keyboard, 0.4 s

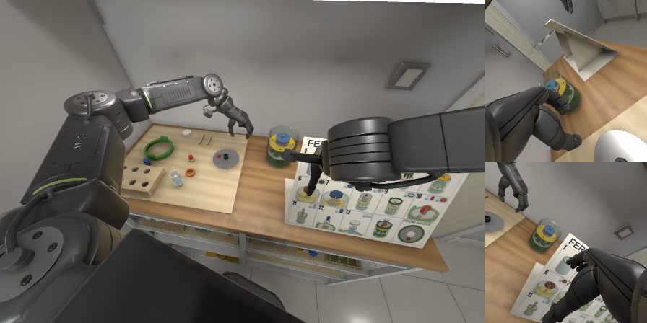R 169 317 228, 0 100 0, 41 0 91, 81, tips 13 -10 103, 18 89 104, 3 90 105, -11 90 102, -24 88 86. L -10 412 490, 1 100 0, -99 1 12, 43, tips 12 -11 105, 20 -67 105, 5 -67 105, -9 -34 56, -18 -33 50. Base. Head 24 49. Camera 1423, 0 76 65, 100 0 0

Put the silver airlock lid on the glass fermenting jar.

L> a43 f51 s2 e11
